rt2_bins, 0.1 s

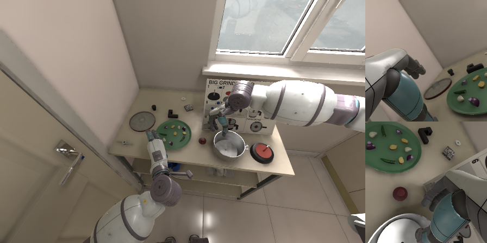R 547 -230 918, -33 -17 -93, 82 43 -38, 49, tips 21 23 153, 34 92 155, 9 92 155. L 475 97 919, 60 22 -77, -72 -26 -64, 119, tips 21 14 152, 30 -130 154, 6 -130 154. Base. Camera 142 -5 1511, 63 -5 -78, -7 -100 0

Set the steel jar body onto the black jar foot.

0 127 128 124 128 128 128 186 128 130 128 128 127 128 128 127 128 128 128 128 128 128 128 0 128 128 128 128 128 128 128 128 128 128 128 128
